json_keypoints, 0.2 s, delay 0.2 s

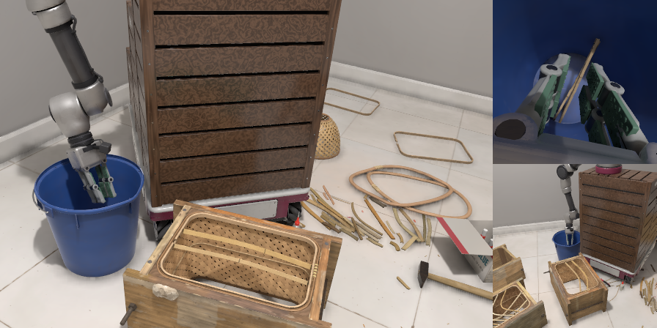R 358 -382 214, 36 26 -90, 59 -81 0, 24. Camera 1396 -348 945, -80 29 -52, 30 95 8
{"arm": {"points": [315.1, -412.6, 321.8, 345.3, -363.8, 214.1, 371.2, -399.4, 214.3]}}

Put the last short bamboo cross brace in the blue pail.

{"arm": {"points": [315.2, -411.7, 323.5, 345.4, -362.9, 215.8, 371.3, -398.5, 216.0]}}
